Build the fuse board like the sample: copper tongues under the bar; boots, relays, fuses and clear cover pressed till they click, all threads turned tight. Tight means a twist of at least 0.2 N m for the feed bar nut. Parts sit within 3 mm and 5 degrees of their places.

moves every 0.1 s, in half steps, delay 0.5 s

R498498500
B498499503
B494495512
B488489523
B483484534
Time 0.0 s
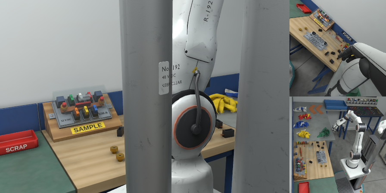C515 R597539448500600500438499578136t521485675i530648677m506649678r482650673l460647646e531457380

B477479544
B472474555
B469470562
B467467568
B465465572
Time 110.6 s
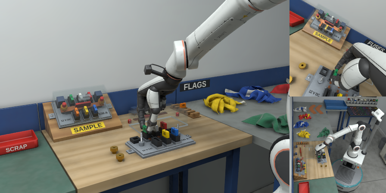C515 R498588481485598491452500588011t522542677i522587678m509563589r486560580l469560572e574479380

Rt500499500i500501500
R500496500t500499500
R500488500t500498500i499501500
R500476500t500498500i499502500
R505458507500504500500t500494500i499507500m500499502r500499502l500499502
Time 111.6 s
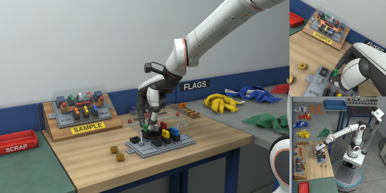C515 R498586481485598491452500588015t521540677i521590679m509563589r486560580l469560572e575479379

R547496600499552490500r500500503l501500503
R547498600499552490500m500500503r500500503
R547498598500552490500m500500502r500500503
R547500600500552490500r500500503l500499501
R547500598500552490500
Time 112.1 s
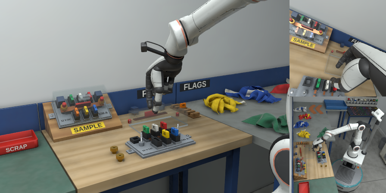C515 R506574496487599492478505597021t521536677i522597678m509561600r486557588l469556581e573479382

R549500600502552490500
R547500596503552491500
R547500596503552491500
R543502586503546491500
R536506577503540493500
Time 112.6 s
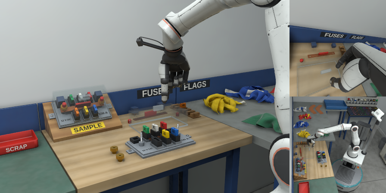C515 R519573523491599494527508596021t521537677i522596678m509561605r486557593l470556584e564484402

R532512566503536495500
R529524558501532496500
R526534551501528496500
R520544541501522496500
R514558528502514498500
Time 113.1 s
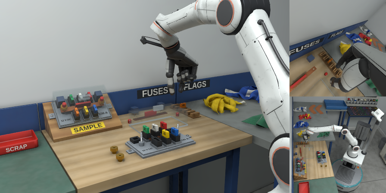C515 R532573549496600497569505573021t521537677i522596678m509561605r486557594l469555585e556499428

R508558513502508498500
R505542503
R500520500
R500506498
hold
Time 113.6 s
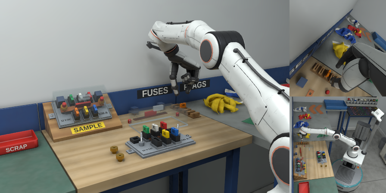C515 R540581565499600499587502550021t521537677i522596678m509561605r486557594l469555585e551524447

hold
hold
R502506498500500502500t500505500i500496500
R502514498
R502514500t500505500i500496500
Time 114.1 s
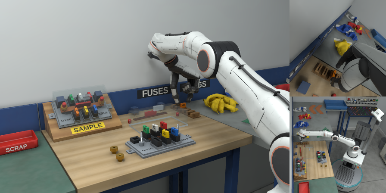C515 R541590567500600500588500547021t521537677i522596678m509561605r486557594l469555585e550528450

R500510498t500504500i500496500
Rt500504500i500496500
Rt500504500i500496500
Rt500502499i500498499
Rt500507498i500493498m500501498r500500497l501501498
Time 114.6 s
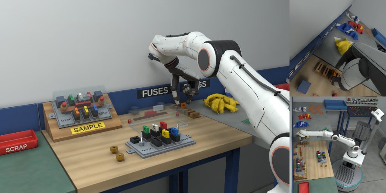C515 R541593567499600500588501547015t522541677i522593678m509561605r486557594l469555585e550528450

Rt501513496i502487496m500500495r500500496l501501496
Rt501515496i502486496r500500496
Rm500500495r500500496l501501496
R502496498m500500496r500500496l501501496
R502488498m500500496r500501496
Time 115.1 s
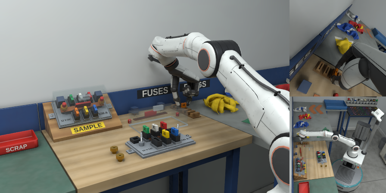C515 R541594567499600500588501547011t522543677i522591678m509561605r486557594l469555585e550528450

R502474498m500500496r500501496l500501497
R499454492500498500500m500500496r500501496l500501497
R495442483500494500500m500500496r500501496l500501497
R491446467500486500500m500500496r499501496l500501497
R487458451500480500500
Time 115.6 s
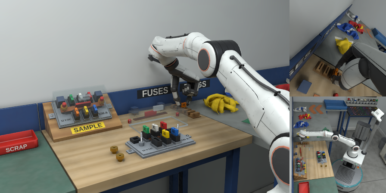C515 R541593567499600500588501547010t521545676i522589678m509562598r486557587l470557578e550528450

R484464446500476500500m500501497r499502498l500501498
R481470438500472500500
R477478427500468500500
R473482415500464500500
R472486405500460500500
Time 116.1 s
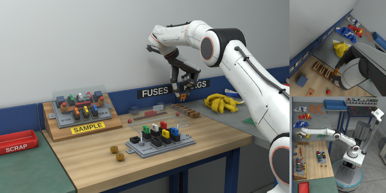C515 R540582562499600500585501553010t521545676i522589678m510562591r486559581l469559574e551519445

R468488398498456502500
R468488394498454502500
R468486394498454500500
R467486392498454500500
R467486392498454500500
